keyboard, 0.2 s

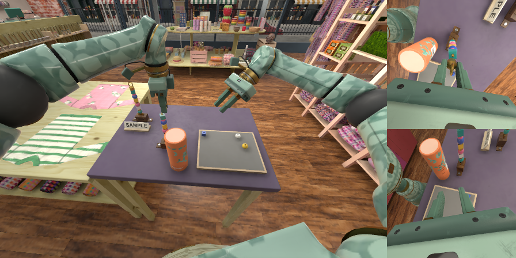R 102 289 419, -67 70 -25, -36 -1 93, 32. L -107 278 398, 0 100 0, -9 0 100, 21. Base. Camera 1472, 0 70 71, 100 0 0

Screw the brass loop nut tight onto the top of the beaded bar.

L> a4 f1 x5
